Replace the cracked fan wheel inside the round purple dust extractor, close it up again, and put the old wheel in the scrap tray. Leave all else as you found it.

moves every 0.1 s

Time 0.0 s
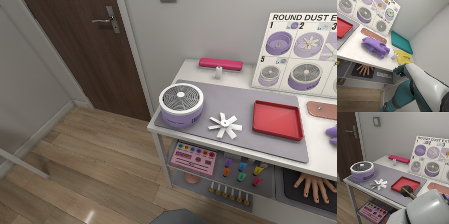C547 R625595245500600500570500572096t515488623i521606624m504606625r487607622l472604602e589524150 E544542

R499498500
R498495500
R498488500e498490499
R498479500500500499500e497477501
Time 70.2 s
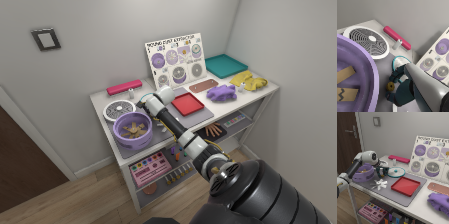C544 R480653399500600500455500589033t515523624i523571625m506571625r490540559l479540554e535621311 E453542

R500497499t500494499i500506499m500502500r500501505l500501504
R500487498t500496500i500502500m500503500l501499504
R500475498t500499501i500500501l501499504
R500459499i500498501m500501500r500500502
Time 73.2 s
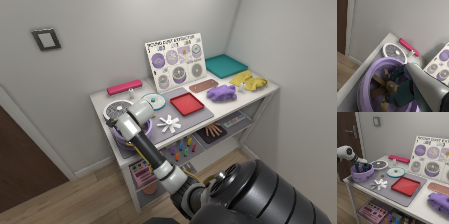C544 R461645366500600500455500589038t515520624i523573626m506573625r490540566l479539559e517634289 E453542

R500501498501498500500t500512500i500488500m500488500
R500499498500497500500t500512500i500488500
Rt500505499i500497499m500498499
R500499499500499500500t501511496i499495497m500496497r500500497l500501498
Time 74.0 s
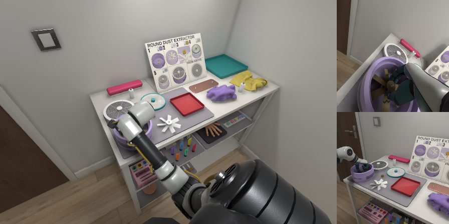C544 R461646366500600500452500588024t515528624i524567625m506566625r490540562l479539556e518634289 E453542

Rl500500498
R500496499m500492497r500500497l500500498
R500493499
R500487499r500501497l500501498
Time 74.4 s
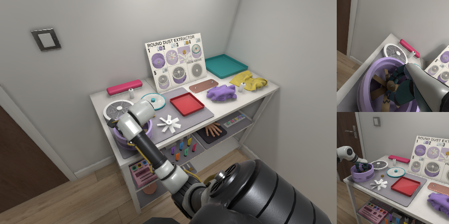C544 R461645366500600500453500588024t515528624i524567625m506566625r490540559l479539554e518634290 E453542

R500482498
R500480498
R500482498r499501499l500501499
R500486499
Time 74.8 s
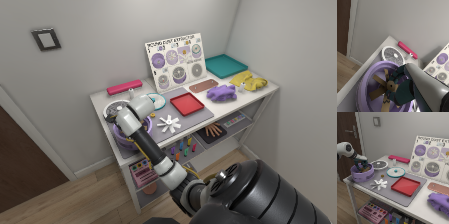C544 R461638366500600500453500588024t515528624i524567625m506566625r490541557l478541552e516632292 E453542

hold
Ri498489497r500501499l500501499
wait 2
R500488499500503500500
R501478500500506500500
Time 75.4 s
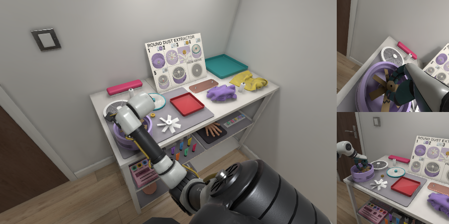C544 R462637366500600500453500589024t515528624i524567625m506566625r490542556l478542551e515632293 E453542

R506468505500509500500
R514468511500510500500
R526473522500510500500
R537481530500510500500
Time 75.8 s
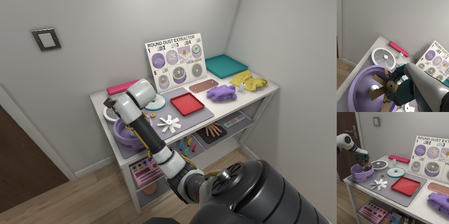C544 R467626371500600500465500594024t515528624i524567625m506566625r490542556l478542551e516628302 E453542

R543488535500511500500
R543494535500511500500
R542498535500511500500
R542501535501510500500
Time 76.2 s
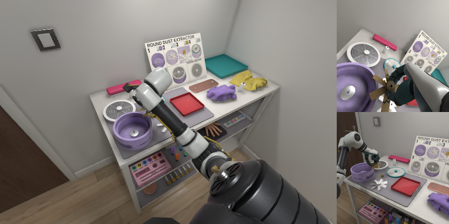C544 R483624384500600499479501598024t515528624i524567625m506566625r490542556l478542551e536619313 E453542

R543503535501510500500
R543506535501510500500
R542508535500511500500
R542509535500511500500
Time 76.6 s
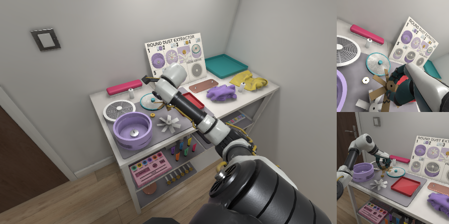C544 R500626399500600499493501600024t515528624i524567625m506566625r490542556l478542551e553607319 E453542

R541511535501510500500
R541513534501510499500
R540516533501511499500
R539518532501511500500
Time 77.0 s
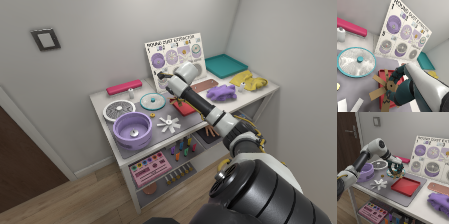C544 R516632412501600499507501600024t515528624i524567625m506566625r490542556l478542551e557602321 E453542

R533520528501510500500
R527521522500510500500
R516518513500508499500
R507514506501506499500
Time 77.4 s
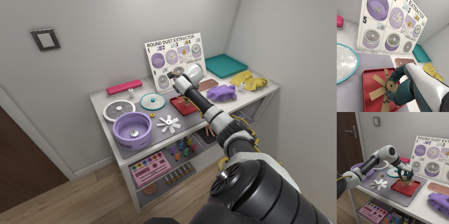C544 R527640422500600499520501598024t515528624i524567625m506566625r490542556l478542551e552603323 E453542

R501507500
R500502499501502500500
hold
hold
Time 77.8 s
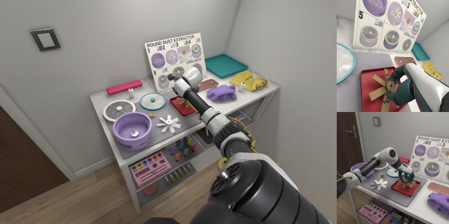C544 R528643423500600500523500597024t515528624i524567625m506566625r490542556l478542551e550604323 E453542

hold
R500507498
R500516497500501500500
R500519497500502500500
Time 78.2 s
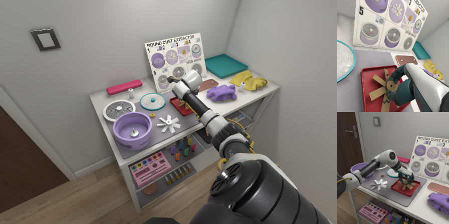C544 R528647422500600499524500597024t515528624i524567625m506566625r490542556l478542551e549606322 E453542

R499514498t502514496i498491498m500494498
R500507499500500500500t501505499i499497499m500498499
R500501499500498500500t500499500i500501500m500501500
Rt500497500i500503500m500503500
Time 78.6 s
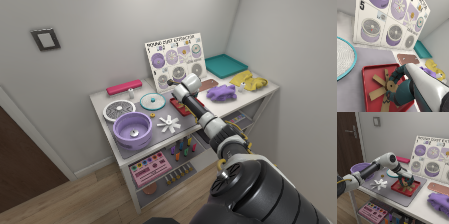C544 R528650423500600499524500597026t515526624i524568625m506567625r490542556l478542551e547607321 E453542

Rt500495500i500505500m500505500
Rt500494500i500506500m500506500r500500503l501498502
R500498498i500504500r500499504l500499503
Rr500498507l501498506
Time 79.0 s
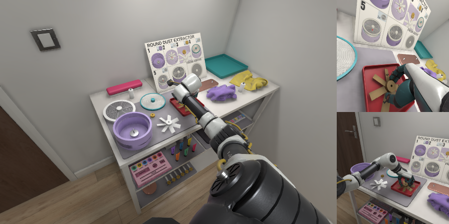C544 R527650422500600499523500597038t515521624i524574625m506573625r490542559l478540553e548607321 E453542

R500492498
R500483499r500500504l500499502
R499475496r500500502l500500502
R495472491r500500502
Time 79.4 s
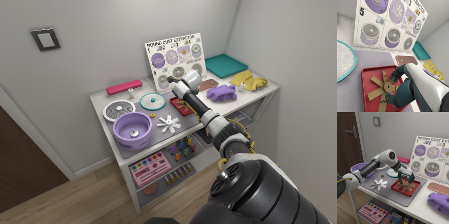C544 R527644422500600500523500597039t515520624i524574625m506573625r490541564l478539557e549605322 E453542

R488475480
R480480468l500500502
R472486457r500500501
R469491452
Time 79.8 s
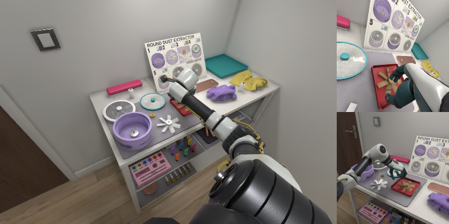C544 R519638410500600500523500597039t515520624i524574625m506573625r490540566l478539560e557605319 E453542

R467496450l501500500
R467501449
R469504453
R472508458
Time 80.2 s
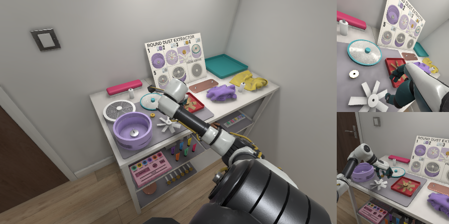C544 R507638391500600500523500597039t515520624i524574625m506573625r490540566l479539559e557612312 E453542

R479509469
R487510480
R494507490500499500500
R497505495
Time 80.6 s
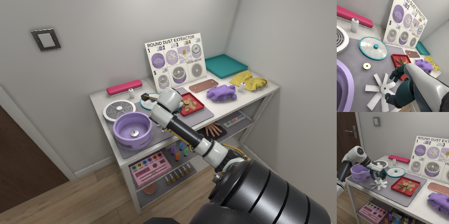C544 R503642384500600500523500597039t515520624i524574625m506573625r490540566l479539559e552620306 E453542

hold
hold
hold
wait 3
R499506499
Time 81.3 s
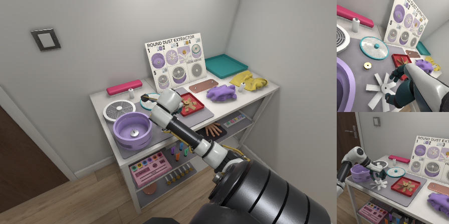C544 R502643384500600500522500597039t515520624i524574625m506573625r490540566l479539559e551620306 E453542

R498514498
R498519498
R499516498
R500510499
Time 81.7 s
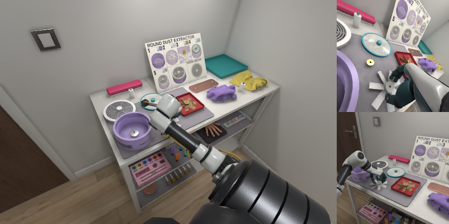C544 R502650384500600500522500597039t515520624i524574625m506573625r490540566l479539559e550623303 E453542

R500505499t500505500i500494500m501495500
R500501499500499500500t500511500i500488500m501489500
R500500499500498500500t500511500i500488500m500489500
R500499498500498500500t500503500i500498500m500499500
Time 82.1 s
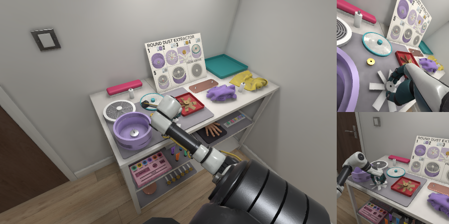C544 R502650384500600500521500598026t515526625i524566626m506566626r490540566l479539559e550623302 E453542

R499500498t501509497i499497498m499498498r500500498l500500498
Rt502517495i498494497m500495497r500500497
Rt502518494i498491497m500492497l501500497
Rt502518495i499490498m500491497r500500497
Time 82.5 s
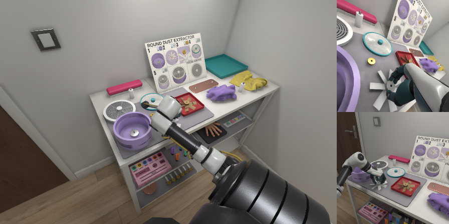C544 R502651384500600500520500598024t515528624i523567625m506567625r490540563l479539557e550623302 E453542

Rt501511497i499493498m500494498r500500497l501500498
Rt501512497i499492498m500493498l500500498
R500496500500498500500t501515496i499491498m499492498r500500497l500500498
R500490500500494500500t501514497i499492499m499493498l500500498
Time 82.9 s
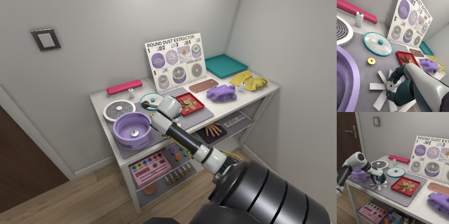C544 R502650384500600500519500598024t515528624i524566625m506567625r490540560l479539554e551623302 E453542

R499479499500490500500t501512497i499494499m500494498r500501497l500501498
R499466499500487500500l500501498
R495457496500487500500r500501498l500501498
R487451493500486500500t501513497i499493498
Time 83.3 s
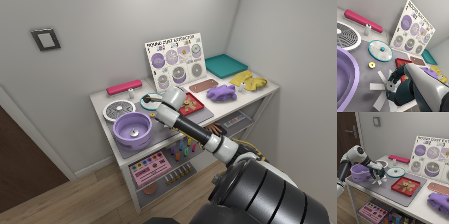C544 R501638383500600500503500600024t515527624i524566626m507567625r490541558l479541552e559614308 E453542

R476453488500486500500t501512497i499494498r499501498l500501499
R465461484500486500500t501514496i499493498m499493498
R456472480500487500500t501512497i499494498m499494498l500501499
R451482478500487500500r500502499
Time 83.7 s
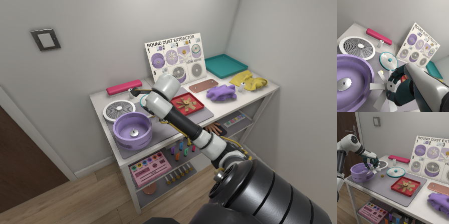C544 R487624377500600500484500599024t515527624i524566625m506566625r490542556l478542551e549617311 E453542

R449491477500486500500m500494498
R449499476500486499500
R453505477500486499500
R458510479500486500500
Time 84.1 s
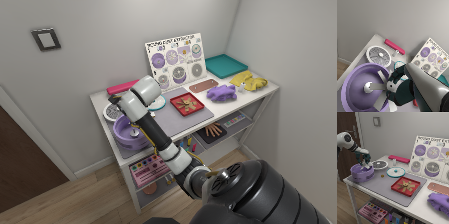C544 R469625369501600500466500594024t515527624i524566625m506566625r490543555l478542551e519627303 E453542

R470512485500488500500
R482512491500490501500
R492508495500494500500
R497505497
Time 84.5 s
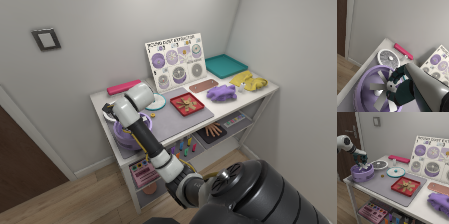C544 R462629366501600500455500589024t515527624i524566625m506566625r490543555l478542551e513630297 E453542

hold
hold
hold
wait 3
R499508499
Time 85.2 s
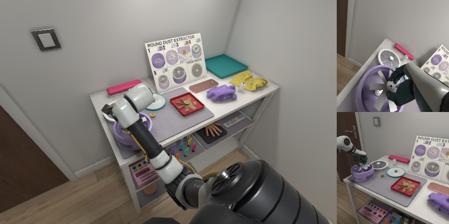C544 R462630366501600500455500589024t515527624i524566625m506566625r490543555l478542551e512630296 E453542

R499516499
R500519499
R500513499
R500508499
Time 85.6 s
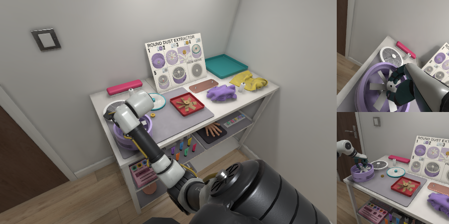C544 R461637366501600500455501589024t515527624i524566625m506566625r490543555l478542551e514632293 E453542

R500504499
R500501499
hold
hold
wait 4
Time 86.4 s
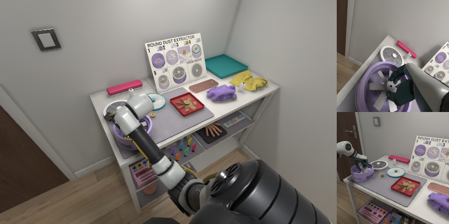C544 R461638366501600500455500589024t515527624i524566625m506566625r490543555l478542551e515632293 E453542

R500500499500498500500
R500502499500494500500
R501504499500491500500
R500505498500489500500
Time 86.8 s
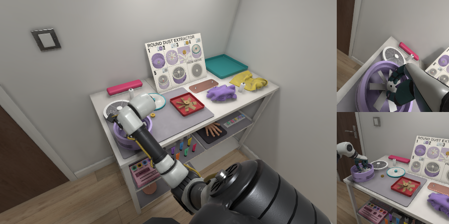C544 R462639366501600500448501585024t515527624i524566625m506566625r490543555l478542551e517632294 E453542

R500505499500489500500t500512497
R500504499501490501500
R500504499501490501500
R500504499500490500500t501514496m500493497
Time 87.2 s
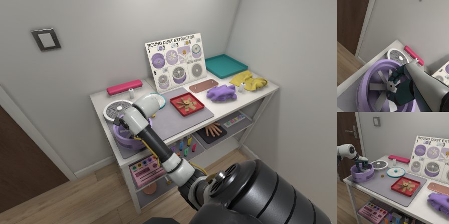C544 R461642366500600500436500577024t514527624i524566625m506566625r490543555l478542551e523632295 E453542

R500504499500490500500t501512497i499495499m500494498
R500504499500490500500
R500505499500490500500t501515496i499494499m500493497
R500504500500490500500t501512497m500494498
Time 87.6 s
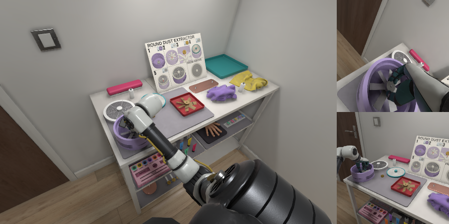C544 R461644366501600500426500568024t514527624i524566625m506566625r490543555l478542551e527631297 E453542

R500504499500490500500t501514496i499493498m500493497
R500504499500489500500t501517495i499492498m500492497
R500503499500491500500t501519494m500491496
R500501499t501516496i499493498m500493497
